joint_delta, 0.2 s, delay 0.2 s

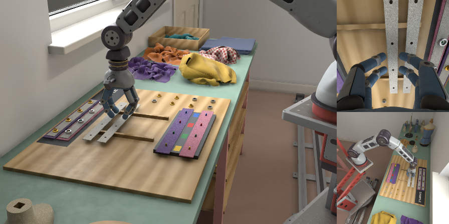R joints 61 54 82 0 43 1, 598 -575 57, 0 -1 -100, 48 -88 0, 27, tips 18 -22 147, 18 21 147, -18 22 147, -18 -21 146. Torso joints 417. Base. Camera 1322 362 581, -65 -64 -41, -71 71 0

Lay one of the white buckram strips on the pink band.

R500516498500486500499t500500500i500499500m500500500r500500500 B500500500
